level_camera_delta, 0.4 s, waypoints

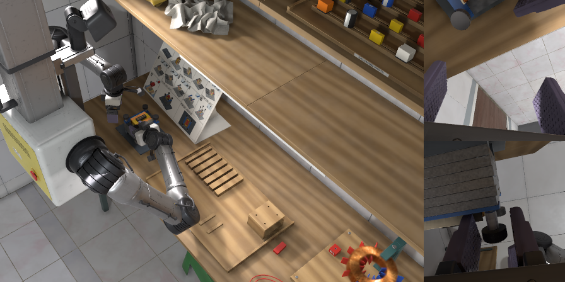R -252 1440 1351, -60 35 72, -77 -1 -64, 34. L -332 1355 1363, -9 100 0, -1 0 -100, 94. Base. Camera 1544, 3 74 67, 100 -3 0

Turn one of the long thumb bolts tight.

R506487493 L505510510500502498460 B500500500
